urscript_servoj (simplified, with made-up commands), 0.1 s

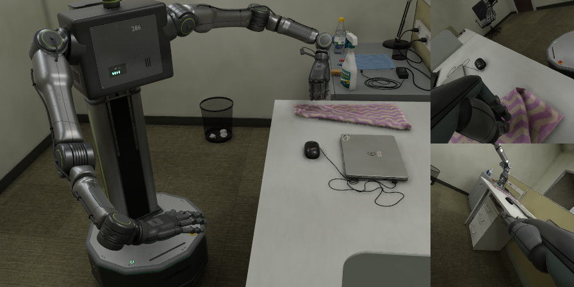R joints 47 17 39 71 -95 -99, 707 -188 751, -4 29 -96, -13 95 30, 32, tips 66 123 89, 31 166 121, 5 179 124, -20 166 123, -44 137 112. L joints -18 80 64 126 -72 -99, 321 792 820, -3 4 -100, -58 81 5, 0, tips 16 -48 147, 26 -62 150, 5 -62 149, -15 -63 145, -33 -66 130. Torso joints 709. Camera 1621 -595 1639, -74 47 -49, 57 82 -6
right: servoj([0.8246, 0.2982, 0.6763, 1.2362, -1.6557, -1.7245])
right: rq_move(185)
right: set_thumb([0.066, 0.123, 0.089])
right: set_index([0.031, 0.166, 0.121])
right: set_middle([0.005, 0.179, 0.124])
right: set_ring([-0.020, 0.166, 0.123])
right: set_little([-0.044, 0.137, 0.112])
left: servoj([-0.3191, 1.4004, 1.1137, 2.1951, -1.2643, -1.7350])
left: rq_move(255)
left: set_thumb([0.016, -0.048, 0.147])
left: set_index([0.026, -0.062, 0.150])
left: set_middle([0.005, -0.062, 0.149])
left: set_ring([-0.015, -0.063, 0.145])
left: set_little([-0.033, -0.066, 0.130])
set_torso([0.709])

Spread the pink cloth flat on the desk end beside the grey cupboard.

right: servoj([0.8239, 0.2984, 0.6779, 1.2364, -1.6560, -1.7238])
right: set_index([0.031, 0.167, 0.120])
right: set_middle([0.005, 0.179, 0.125])
right: set_ring([-0.020, 0.166, 0.122])
right: set_little([-0.044, 0.138, 0.111])
left: servoj([-0.3885, 1.4202, 1.1525, 2.2618, -1.1578, -1.6644])
left: rq_move(174)
left: set_thumb([0.016, -0.026, 0.148])
left: set_index([0.026, -0.085, 0.150])
left: set_middle([0.005, -0.079, 0.149])
left: set_ring([-0.015, -0.082, 0.145])
left: set_little([-0.033, -0.083, 0.130])
